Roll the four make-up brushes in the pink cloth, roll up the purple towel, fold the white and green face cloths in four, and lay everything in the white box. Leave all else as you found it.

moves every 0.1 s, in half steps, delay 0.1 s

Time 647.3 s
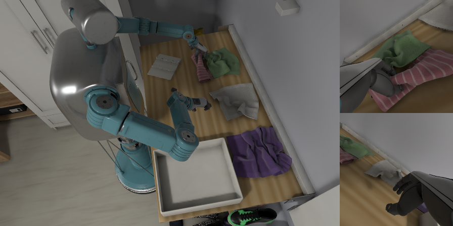C557 R517761422507598519598490516040t515519624i521574625m504574625e495694339 L524781529480596480406476475008t515464624i521441625m504441625e443704529

hold
L498506501t501486496
L498506501501500497500
L496506501
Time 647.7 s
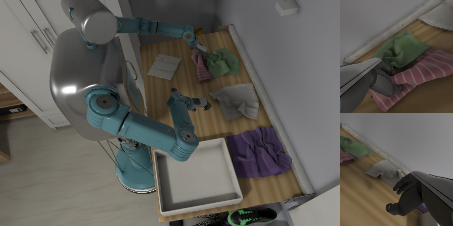C557 R517761422507598519598490516040t515519624i521574625m504574625e495694339 L524781529481596480406476475008t515464624i521441625m504441625e443704529

L496508501501500497500t501487496
L496508501501498497500t501490497i500506498m500502499
L496508501501498497500t500498499i500501500m500499500
L496508501501500497500t500503499i500498500m500498500
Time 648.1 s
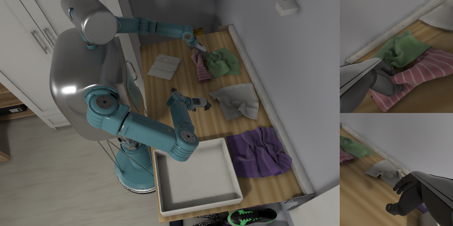C557 R517761422507598519598490516040t515519624i521574625m504574625e495694339 L524781529483597481406478474009t515465625i521440625m504440625e442704529

L496508499501500496500t500503499
Lt500506500i500496500m500496500
L496506501501498496500
L496506501t499507500i500496500m500496500
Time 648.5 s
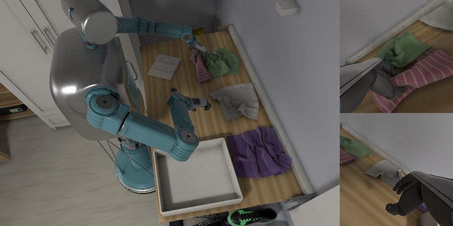C557 R517761422507598519598490516040t515519624i521574625m504574625e495694339 L524781529485597481406481474020t516471624i521436625m504436625e440704530

L494506502502500495500t499505500m500497500
Lt499506500i500496500m500496500
L496504501501500496500
L497502499501498496500t499504500i500496500m500496500
